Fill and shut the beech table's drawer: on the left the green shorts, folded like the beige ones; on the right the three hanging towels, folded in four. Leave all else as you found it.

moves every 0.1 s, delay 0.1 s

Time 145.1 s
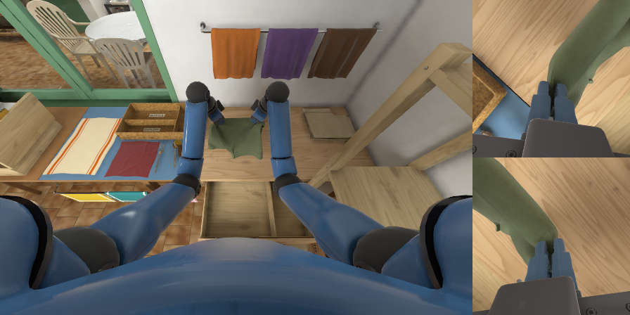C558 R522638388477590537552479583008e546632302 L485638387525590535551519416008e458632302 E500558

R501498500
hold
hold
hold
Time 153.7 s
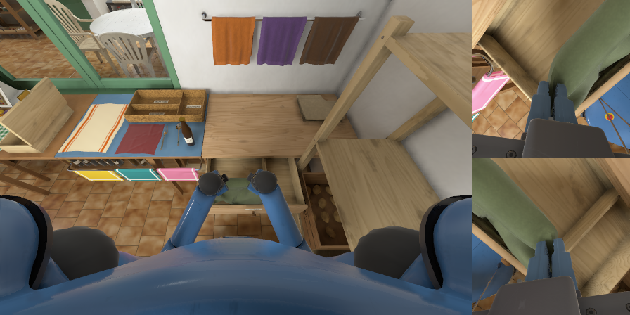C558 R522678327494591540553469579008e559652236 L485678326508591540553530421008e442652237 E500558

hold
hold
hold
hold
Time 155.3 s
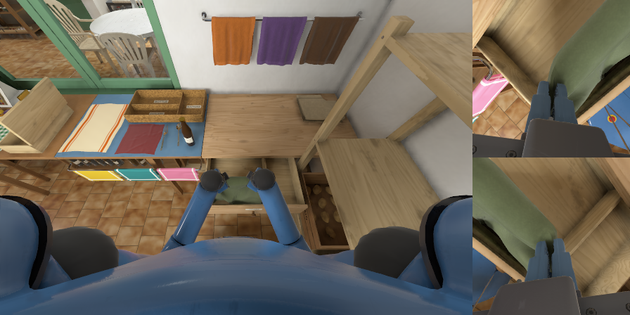C558 R522683332495592539554469579008e557652239 L485683331507592539552530420008e444652240 E500558

R500513512500500499500 L500513512499499501500
R501513512 L500513512
R501513512500500499500 L500513512500500501500
R501514512 L500514511500500501500
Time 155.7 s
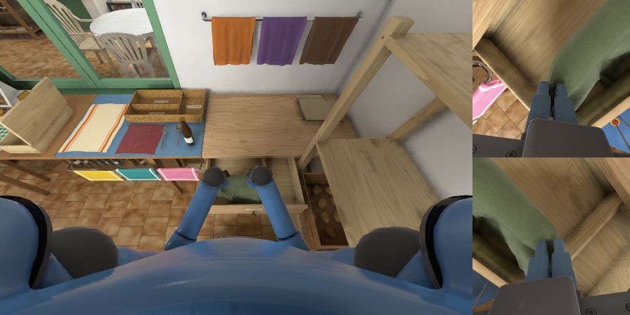C558 R522689338495592539553469579008e556652242 L485689337506592539553530420008e446652244 E500558

R501514512499501499500 L500514512
R500513512 L500513512500500501500
R500513511500500499500 L500513512
R501513512 L500513512500500501500
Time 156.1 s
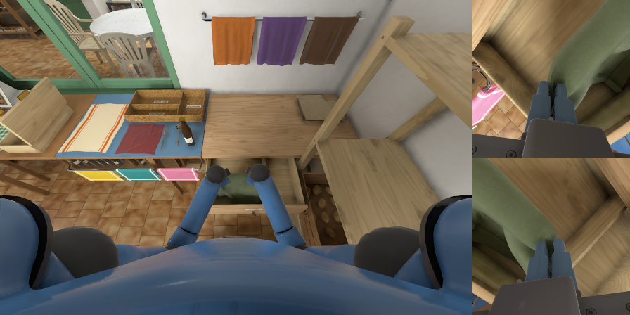C558 R522696343496592538554470579008e554652247 L485696342505592538552530420008e448652247 E500558

R501514512500500499500 L500514511
R500514512 L500514511499499501500
R500513512500501499500 L500514512
R501513511 L499514512
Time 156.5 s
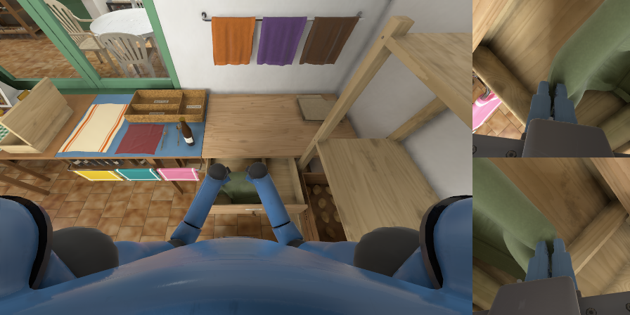C558 R522702349497592538553469579008e552652251 L485702348504593537553530420008e450652252 E500558

R501513512500500499500 L499513512500500501500
R501514511 L500513511
R501514511500500499500 L501513511
R500514511 L500514511500500501500
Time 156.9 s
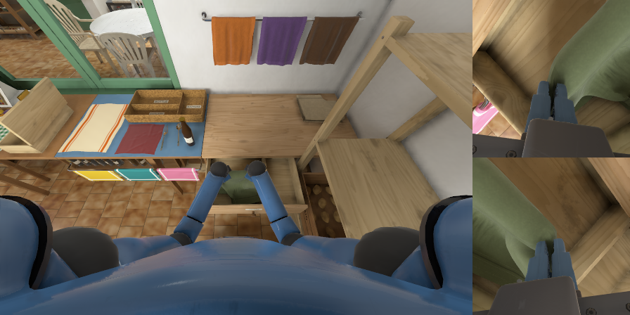C558 R523708353498593538553469579008e551651256 L485708352503593537553530420008e452651257 E500558

R500513512500500499500 L500514512
R501513512 L500514512500499501500
R501514512500501499500 L500513512
R500514512500501498500 L499513512500500501500
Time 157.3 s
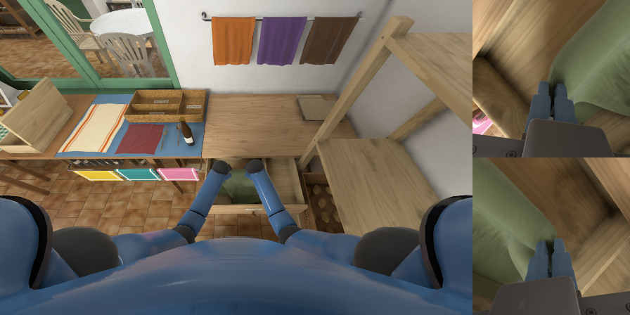C558 R523715359499593537553469579008e549650261 L485715358502593537553531421008e454650262 E500558

R500513513 L500513513
R501513512 L500514512500500501500
R501514512 L500514512
R501514512500501499500 L500514512500499501500
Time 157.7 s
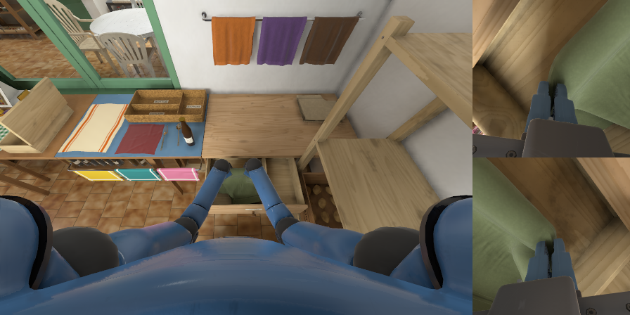C558 R523721365501593537553468578008e547649268 L485721364501593537552531421008e456648269 E500558

R501514511 L500514511
R501514510500500499500 L500514510500500501500
R500515509500500499500 L500515510
R500515508 L500515509501500501500
